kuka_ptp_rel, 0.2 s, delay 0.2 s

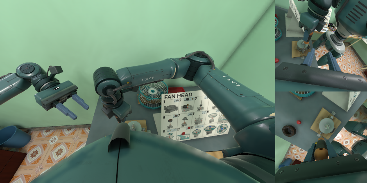R joints 84 8 -87 114 -95 96 -26, 299 38 1002, 2 -2 -100, -74 -67 0, 33. L joints 56 63 -57 109 138 -91 -67, 308 175 1072, -55 -69 -48, -83 50 24, 42. Torso joints 445. Base. Head -8 48. Camera 107 -11 1371, 66 -9 -74, -14 -99 0

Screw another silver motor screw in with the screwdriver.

R: PTP_REL {A1 -0.72, A2 -0.18, A3 0.60, A4 -0.41, A5 -0.08, A6 0.87, A7 25.20}
R: GRIP(0.4)
